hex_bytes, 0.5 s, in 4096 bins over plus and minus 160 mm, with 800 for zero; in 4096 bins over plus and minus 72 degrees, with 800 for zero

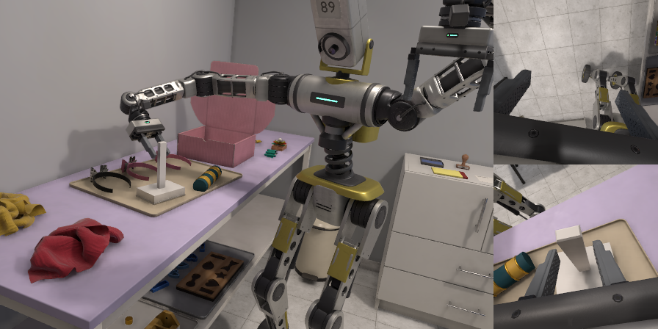R -249 348 1207, 60 64 -48, -62 -1 -78, 44. L 356 56 701, 0 100 0, -74 0 67, 110. Base. Camera 498, 3 29 96, 100 -9 0

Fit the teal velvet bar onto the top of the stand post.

7D56DD59F79773397599B800800800800800800000800800800
